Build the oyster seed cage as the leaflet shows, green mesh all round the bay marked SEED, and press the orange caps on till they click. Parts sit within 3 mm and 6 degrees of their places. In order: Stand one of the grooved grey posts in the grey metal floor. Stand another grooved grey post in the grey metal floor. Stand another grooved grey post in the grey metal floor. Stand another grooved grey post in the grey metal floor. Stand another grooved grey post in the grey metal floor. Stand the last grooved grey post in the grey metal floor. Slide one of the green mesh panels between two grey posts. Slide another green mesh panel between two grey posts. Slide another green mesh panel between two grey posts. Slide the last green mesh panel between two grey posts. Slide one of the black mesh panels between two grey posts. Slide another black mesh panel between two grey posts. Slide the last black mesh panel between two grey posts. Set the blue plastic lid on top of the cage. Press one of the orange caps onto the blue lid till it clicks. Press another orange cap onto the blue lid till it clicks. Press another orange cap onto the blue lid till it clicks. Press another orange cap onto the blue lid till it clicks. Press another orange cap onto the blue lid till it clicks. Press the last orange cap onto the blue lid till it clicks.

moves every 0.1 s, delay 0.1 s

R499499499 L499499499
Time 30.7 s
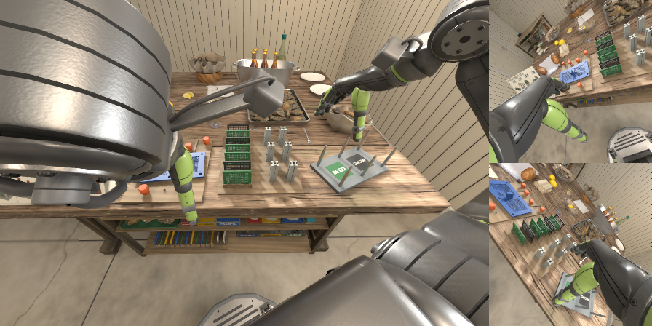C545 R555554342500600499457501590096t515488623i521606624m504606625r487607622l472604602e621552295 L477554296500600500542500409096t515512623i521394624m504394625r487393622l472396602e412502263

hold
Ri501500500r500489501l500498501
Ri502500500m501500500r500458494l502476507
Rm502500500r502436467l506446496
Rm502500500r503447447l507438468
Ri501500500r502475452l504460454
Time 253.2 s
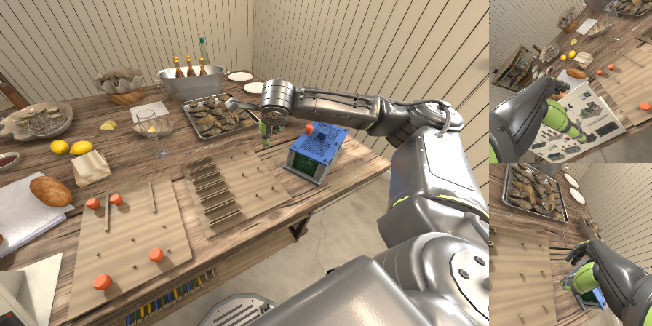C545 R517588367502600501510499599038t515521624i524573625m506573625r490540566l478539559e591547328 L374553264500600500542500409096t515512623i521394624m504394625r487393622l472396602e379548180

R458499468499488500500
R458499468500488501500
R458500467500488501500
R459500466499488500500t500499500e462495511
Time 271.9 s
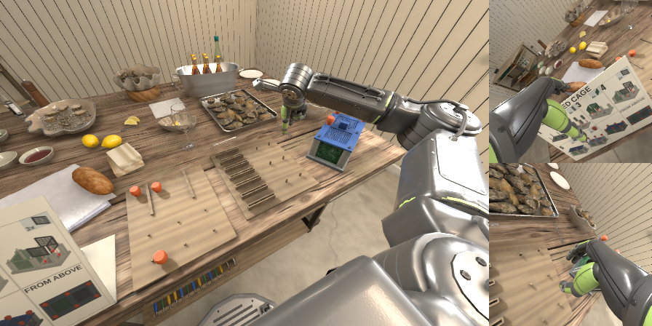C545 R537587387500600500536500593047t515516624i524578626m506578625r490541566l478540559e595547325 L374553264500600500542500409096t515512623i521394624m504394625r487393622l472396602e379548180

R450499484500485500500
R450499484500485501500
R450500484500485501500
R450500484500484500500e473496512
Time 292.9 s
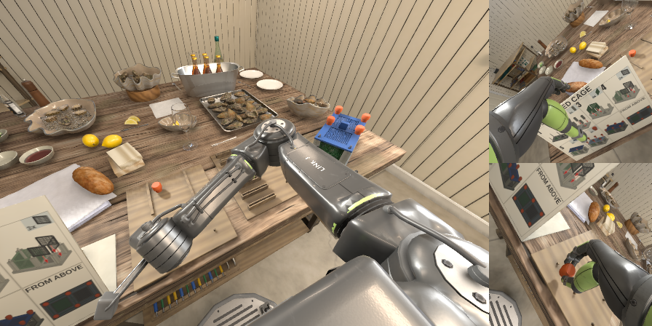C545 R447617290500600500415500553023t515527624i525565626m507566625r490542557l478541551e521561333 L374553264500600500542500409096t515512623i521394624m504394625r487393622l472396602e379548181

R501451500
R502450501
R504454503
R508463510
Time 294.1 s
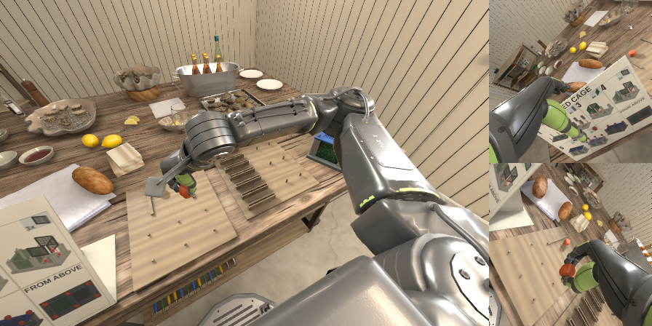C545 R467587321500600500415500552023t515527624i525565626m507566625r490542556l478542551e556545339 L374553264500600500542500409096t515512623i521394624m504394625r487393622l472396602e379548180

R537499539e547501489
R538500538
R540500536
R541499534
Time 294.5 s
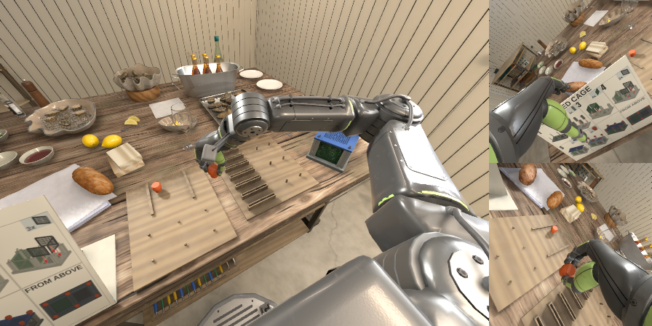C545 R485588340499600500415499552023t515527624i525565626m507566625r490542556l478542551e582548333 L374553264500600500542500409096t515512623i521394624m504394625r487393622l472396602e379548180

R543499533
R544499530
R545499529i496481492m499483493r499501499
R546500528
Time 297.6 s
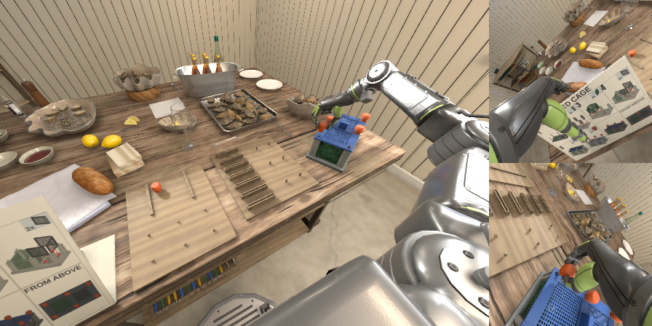C545 R578591399498600501415498553023t515527624i524565625m507566625r490543556l478542551e607551315 L374553264500600500542500409096t515512623i521394624m504394625r487393622l472396602e378548180

R500504497
R501509495500500499500
R501511496
R500510498
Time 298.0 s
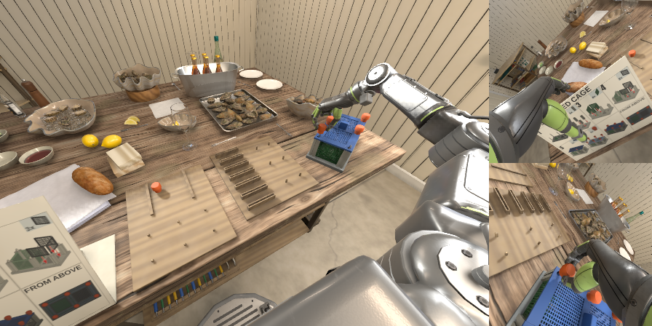C545 R578594398499600501415499553023t515527624i524565625m507566625r490543556l478542551e608551314 L374553264500600500542500409096t515512623i521394624m504394625r487393622l472396602e379548180

R500506499
hold
hold
hold
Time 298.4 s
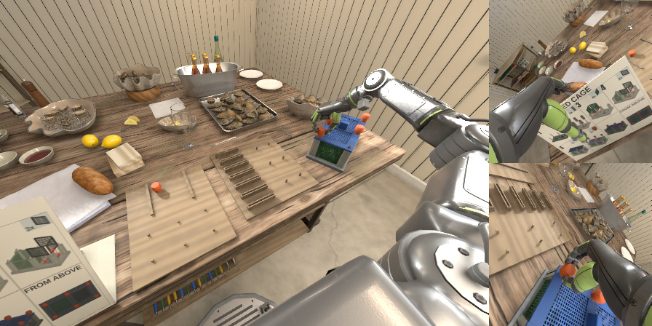C545 R578597397499600501415499553023t515527624i524565625m507566625r490543556l478542551e608552313 L374553264500600500542500409096t515512623i521394624m504394625r487393622l472396602e379548180

R500505499t505539483i497478492m499481492
R500511499t506540481i497477491m499480491
R500513499i496477491
R500517499
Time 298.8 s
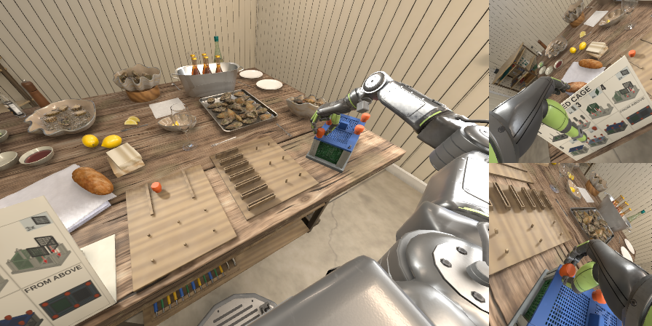C545 R578598398499600502415498553023t514527624i526564625m508566625r490543556l478542551e609552314 L374553264500600500542500409096t515512623i521394624m504394625r487393622l472396602e379548180

R500518499499499499500t506540481i495479492
hold
hold
R500507499
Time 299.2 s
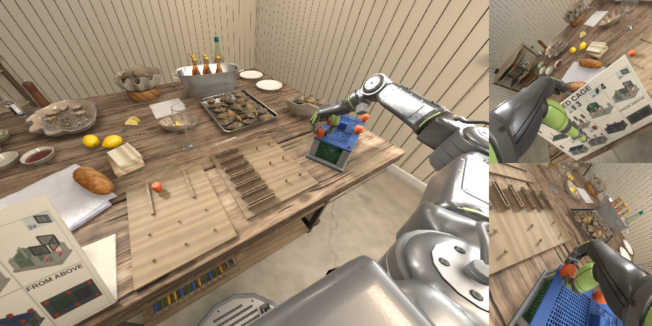C544 R578599399498600504415497553023t514527624i524564625m508566625r490543556l478542551e609553314 L374553264500600500542500409096t515512623i521394624m504394625r487393622l472396602e379549181

R500499499t504532488i498484495m498485494
R500497499t501511497i499494498m499494498
R500496499t500499500i500501500m500501500
R500495499t500497500i499503500m501503500
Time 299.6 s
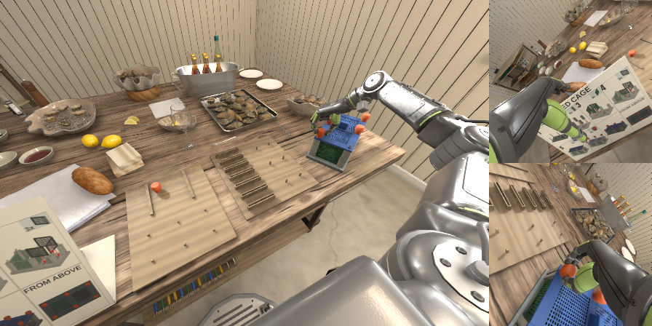C545 R578598397499600501415499552025t514526624i524565625m507566625r490543556l478542551e609552313 L374553264500600500542500409096t515512623i521394624m504394625r487393622l472396602e378548180

R500493499t500495500i499505500m501504500
R500486499t501494500i499507500m500507500r500498504l500498504
R499481499i500506500r500499504l500499503
R494478498t501498500i501503500m499502500r500498507l501498506
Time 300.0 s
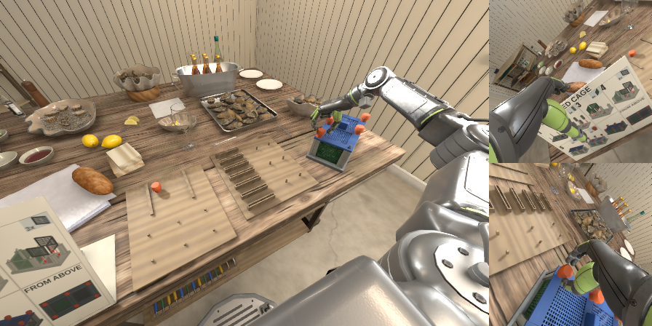C545 R578594397499600502415498552036t514521624i523572625m508573625r490542558l478541553e608552314 L374553264500600500542500409096t515512623i521394624m504394625r487393622l472396602e378548180

R487479496500499500500m499500500r500500504l501499504
R474486492500497500500m499499500r500500504l500500503
R463494488500496500500r500500502l500500502
R455498486500496500500r500500502e500498501
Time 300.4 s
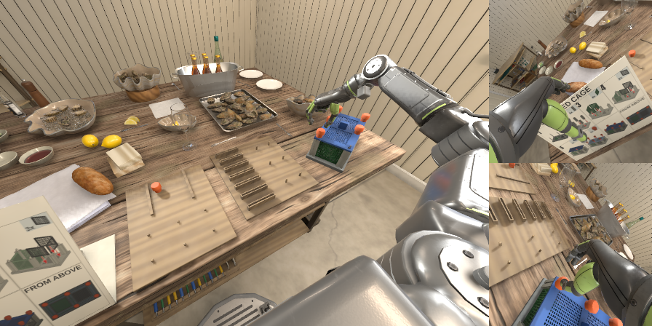C545 R569587395499600502413498550039t515520624i524573625m506574625r490541563l478540557e608550314 L374553264500600500542500409096t515512623i521394624m504394625r487393622l472396602e378548180

R451499485500495500500i500501500m500501500e497498505
R449499485500495500500r500500502l501500501e494499508
R449500484500495500500e491500510
R449499484500495500500r500499501e489500512
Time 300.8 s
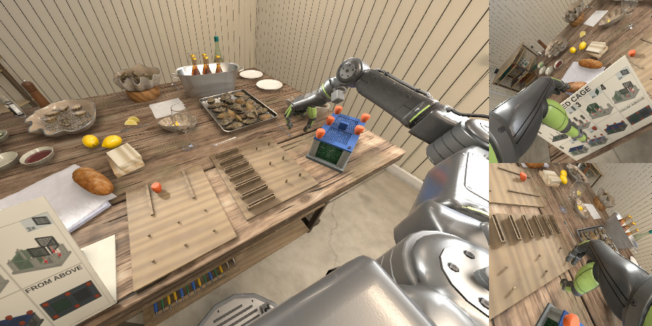C545 R548588388500600501410499544040t515520624i524574625m506574625r490541565l479539559e607550315 L374553264500600500542500409096t515512623i521394624m504394625r487393622l472396602e379549180

R450499484500495500500t500499500e487500513
R450498485500495501500e484499515
R450499485500495501500i500501500m500501500e482499515
R450499484500495500500e479499515
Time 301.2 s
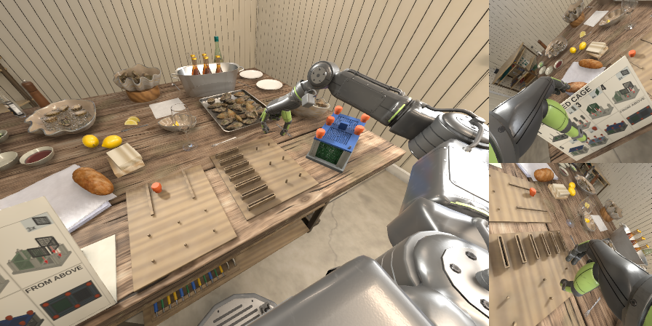C545 R526587381499600501407499537040t515519624i524574625m506575625r490540566l479539559e601550321 L374553264500600500542500409096t515512623i521394624m504394625r487393622l472396602e379549180

R450499484500496500500e476498517
R450499484500496500500e474498517
R450499484500495500500t501499500i500501500e471497517
R450499484500495500500
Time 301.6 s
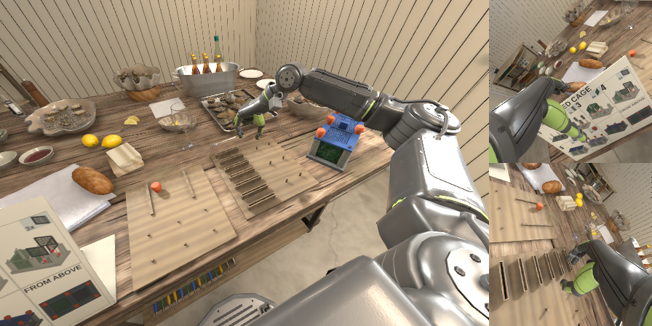C545 R504587374500600501405500530041t515519624i524575625m506575625r490540566l479539559e591549328 L374553264500600500542500409096t515512623i521394624m504394625r487393622l472396602e379548180

R450499484500495501500m500501500
R451499484500495501500
R451499484500495500500t500499501
R450499484500495500500e459494511
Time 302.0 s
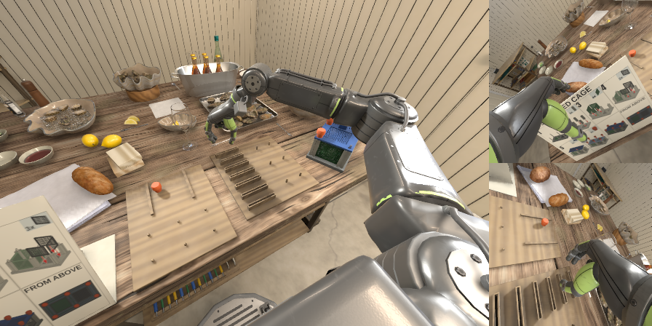C545 R478587367500600500402500521043t515518624i524576625m506576625r490540566l479539559e571548336 L374553264500600500542500409096t515512623i521394624m504394625r487393622l472396602e379548180

R450499484500495500500t500499500i500501500m500501500
R452498484501496501500
R452499484501496501500t500499500
R452499484500495500500
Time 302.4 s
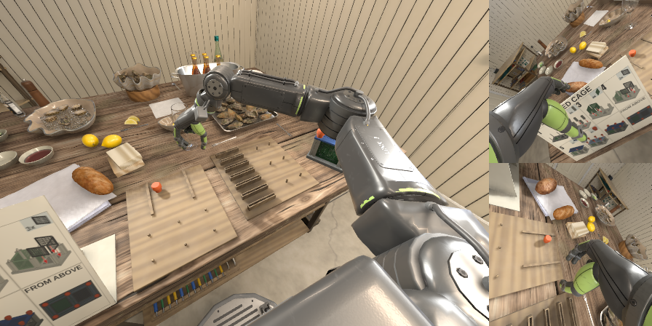C545 R459587361500600500401500516045t515517624i524577625m506577625r490540566l479539559e557547339 L374553264500600500542500409096t515512623i521394624m504394625r487393622l472396602e379548180

R451499484500495500500t500499500i499501500e451498498
R453501484500495501500e454498495
R456505485500495501500i500501500e457500492
R461513487501496500500e461507490
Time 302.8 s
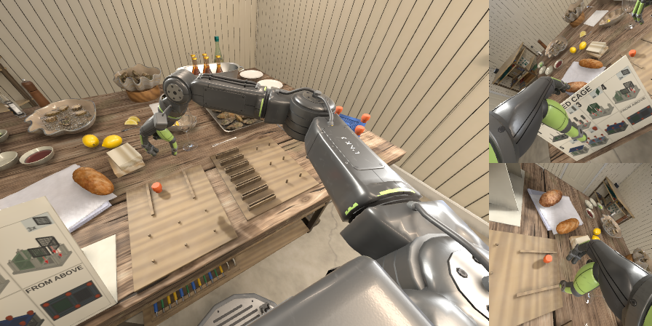C545 R438588354500600499400500508046t515516624i523577625m506577625r490540566l479539559e537546338 L374553264500600500542500409096t515512623i521394624m504394625r487393622l472396602e379548180

R468519489501497500500m500501500e465512491
R478527492e477516492
R486529496500499501500e484515494
R493532498
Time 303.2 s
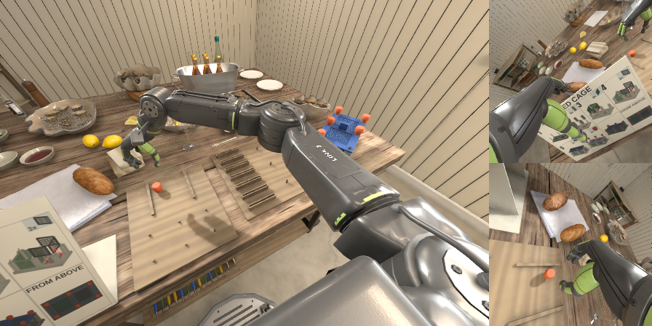C545 R425598350501600500400501504047t515516624i524578625m506578625r490540566l479539559e522551334 L374553264500600500542500409096t515512623i521394624m504394625r487393622l472396602e380548180

R497529498500499501500
R500526499
R501519499
R501510499
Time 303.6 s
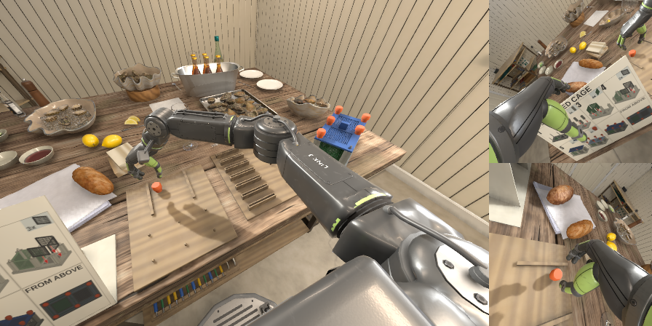C545 R423611349500600500400500503047t515516624i524578625m506578625r490540566l479539559e519558333 L374553264500600500542500409096t515512623i521394624m504394625r487393622l472396602e379548180

hold
hold
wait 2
R502498500
R503498500
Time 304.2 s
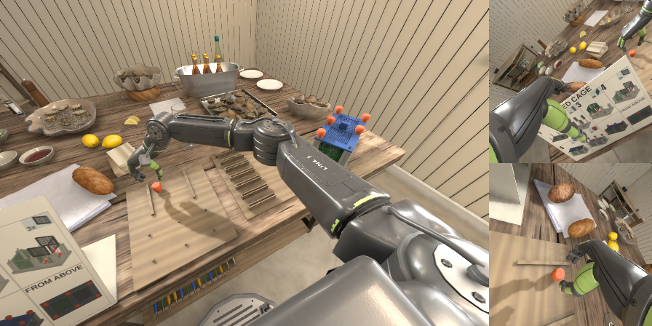C545 R423613349500600500400500503047t515516624i524578625m506578625r490540566l479539559e519560332 L374553264500600500542500409096t515512623i521394624m504394625r487393622l472396602e379548180

hold
hold
hold
R501505499
R501513499
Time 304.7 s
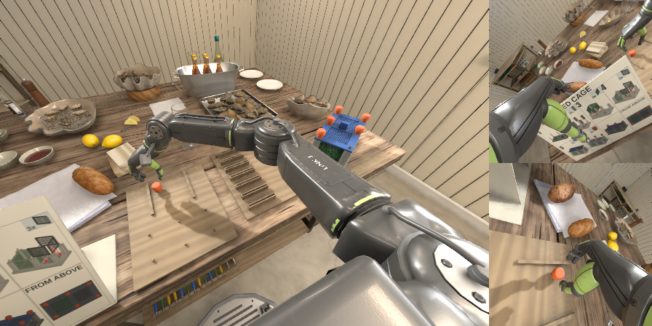C545 R423612349500600500400500503047t515516624i524578625m506578625r490540566l479539559e520560333 L374553264500600500542500409096t515512623i521394624m504394625r487393622l472396602e379548180

R502519499
R501521500t500505500i500495500m500495500
R501519499
R501514499t500505500i500495500m500495500e498505498
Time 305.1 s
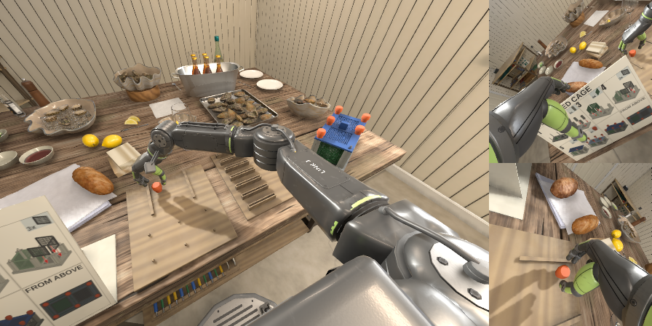C545 R423620349500600500400500503046t515517624i524577625m506577625r490540566l479539559e519564332 L374553264500600500542500409096t515512623i521394624m504394625r487393622l472396602e379548180

R501507500t500504500i500495500m500495500
R501501500t500504500i500495500m500495500
Rt500504500i500495500m500495500
Rt500504500i500494500m500495500
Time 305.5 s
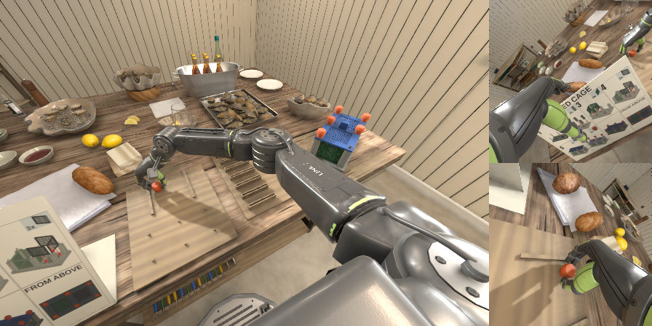C545 R423624349500600500400500503033t515522624i524570625m506570626r490540566l479539559e519565331 L374553264500600500542500409096t515512623i521394624m504394625r487393622l472396602e379548180

Rt500504500i500495500m500495500
Rt500499500i500494500m500497500
Rt501512497i499495498m500495498r500500499
Rt502525492i498490496m499490495r500500497l500500497
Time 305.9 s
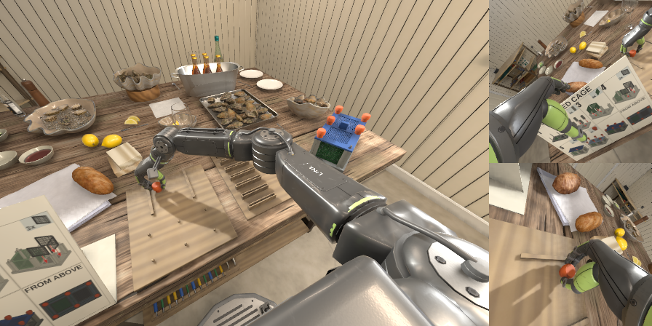C545 R423624349500600500400500503027t515524625i524565626m506566626r490540566l479539559e519565331 L374553264500600500542500409096t515512623i521394624m504394625r487393622l472396602e379548180

R502498500t504536486i497486494m499486493
R502491500t503534487r500500497
R501481499i498484495m500484494r500500497l501501498
R501471499l501501498
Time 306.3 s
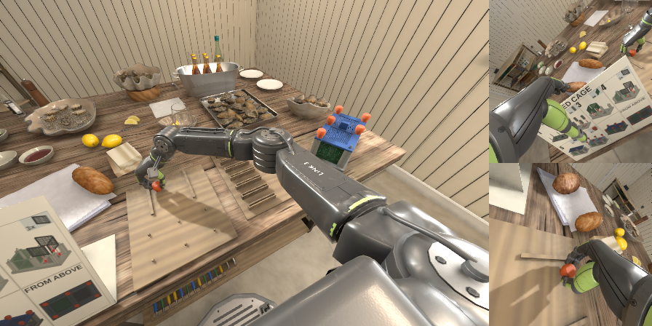C545 R423623349500600500400500503023t515527624i523565625m506566625r490540563l479539556e519565331 L374553264500600500542500409096t515512623i521394624m504394625r487393622l472396602e379548180

R501463499r500500497l501501498
R501455499
R501449499m499484493r500501497l500500498e499472502
R504451500e501471502
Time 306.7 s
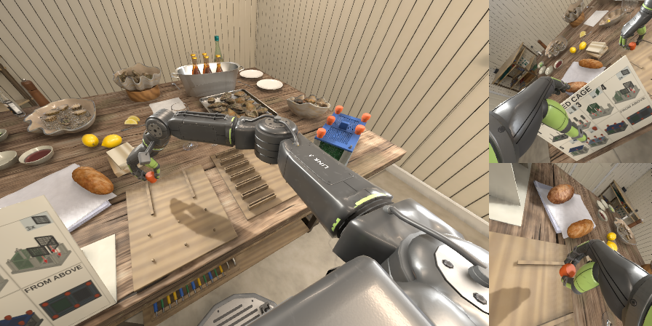C545 R423608349500600500400500503023t515527624i525565625m507566625r490540560l479541554e520557333 L374553264500600500542500409096t515512623i521394624m504394625r487393622l472396602e379548180

R508456501
R518468502t504532488r500501498l500501498
R529480504
R540490507
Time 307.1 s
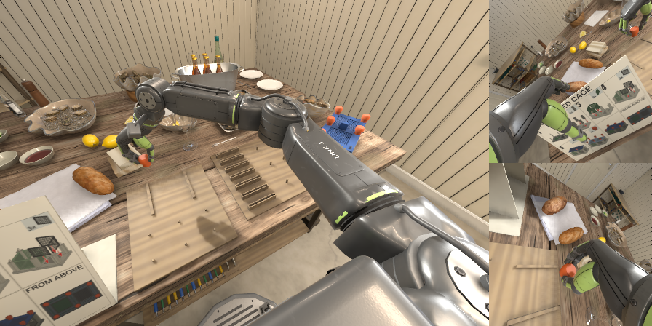C545 R427590350500600500400500503023t515527624i525565625m506566625r490541558l478541552e524548335 L374553264500600500542500409096t515512623i521394624m504394625r487393622l472396602e380548180

R548496508r500501499
R552499508e550501507
R553500508e549499504
R552499508
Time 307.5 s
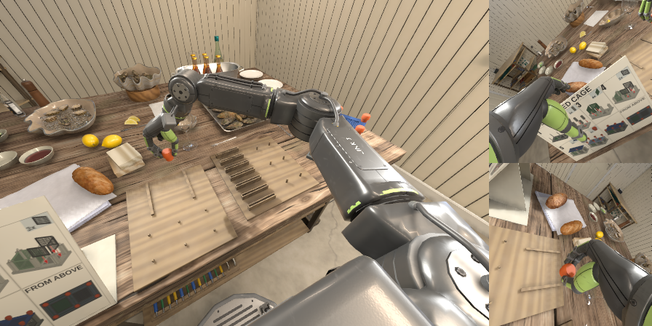C545 R446587353500600500400500503023t515527624i525565625m506566625r490542556l478542551e543547339 L374553264500600500542500409096t515512623i521394624m504394625r487393622l472396602e379548180

R552499509
R553500509
R552499509
R552499508
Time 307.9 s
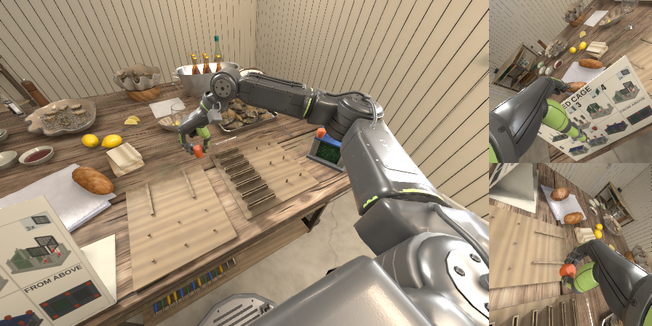C545 R469587357500600500400500503023t515527624i525565625m506566625r490542556l478542551e564549338 L374553264500600500542500409096t515512623i521394624m504394625r487393622l472396602e379548180

R552500508499500500500e542502487
R553499509e542501484
R553499509e538501483
R552500508500500500500e536502481
